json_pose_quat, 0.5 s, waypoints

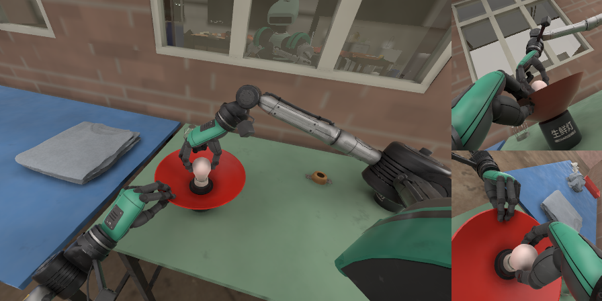R 491 -211 154, -1 0 -100, 47 88 -1, 44, tips 12 17 124, 25 74 125, 7 76 126, -10 43 56, -22 42 51. L 460 -106 116, 29 -88 -38, -21 33 -92, 0, tips 15 -42 123, 24 -51 125, 6 -54 124, -10 -43 56, -22 -42 51. Base. Head -32 28. Camera 153 -48 489, 66 -46 -59, -52 -85 9
{"right": {"position": [0.491, -0.211, 0.154], "rotation": [0.004, -0.243, -0.970, 0.002], "gripper": 0.044, "thumb": [0.012, 0.017, 0.124], "index": [0.025, 0.074, 0.125], "middle": [0.007, 0.076, 0.126], "ring": [-0.010, 0.043, 0.056], "little": [-0.022, 0.042, 0.051]}, "left": {"position": [0.460, -0.106, 0.116], "rotation": [0.061, -0.169, 0.813, -0.553], "gripper": 0.000, "thumb": [0.015, -0.042, 0.123], "index": [0.024, -0.051, 0.125], "middle": [0.006, -0.054, 0.124], "ring": [-0.010, -0.043, 0.056], "little": [-0.022, -0.042, 0.051]}, "base": [0.000, 0.000, 0.000], "head": [-0.553, 0.494]}

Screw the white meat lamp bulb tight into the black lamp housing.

{"right": {"rotation": [0.002, -0.252, -0.968, 0.004], "gripper": 0.029, "thumb": [0.022, 0.043, 0.118], "index": [0.022, 0.062, 0.123], "middle": [0.006, 0.061, 0.121], "ring": [-0.011, 0.042, 0.056], "little": [-0.021, 0.042, 0.051]}, "left": {"rotation": [0.062, -0.168, 0.812, -0.556], "thumb": [0.023, -0.079, 0.102], "index": [0.016, -0.025, 0.110], "middle": [0.004, -0.032, 0.109], "ring": [-0.011, -0.042, 0.056]}, "base": [0.000, 0.000, 0.001], "head": [-0.552, 0.494]}
